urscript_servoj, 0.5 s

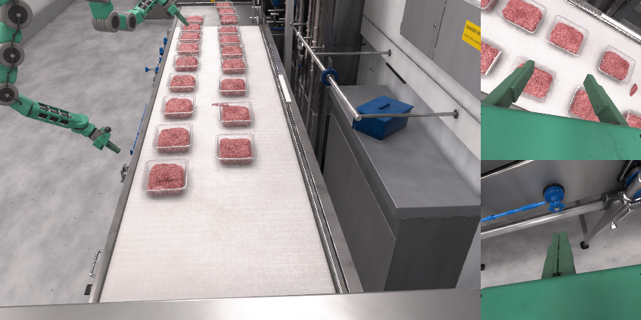R joints -69 -22 -12 89 110 35 77, 206 0 836, 61 36 -71, 50 -86 0, 0. L joints 98 12 50 44 63 -98 -23, 35 906 1251, 48 45 -75, 69 -73 0, 93. Torso joints 579. Base. Camera 1628 -1413 2000, -39 75 -54, 89 46 0
servoj([-1.2014, -0.3923, -0.2109, 1.5501, 1.9276, 0.6190, 1.3446]) # right
rq_move(255) # right
servoj([1.7141, 0.2104, 0.8803, 0.7681, 1.0941, -1.7027, -0.3985]) # left
rq_move(27) # left
set_torso([0.579])
set_base([0.000, 0.000, 0.0000])

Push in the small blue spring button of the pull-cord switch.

servoj([-1.0662, -0.2934, -0.2048, 1.4481, 1.9864, 0.5103, 1.2502]) # right
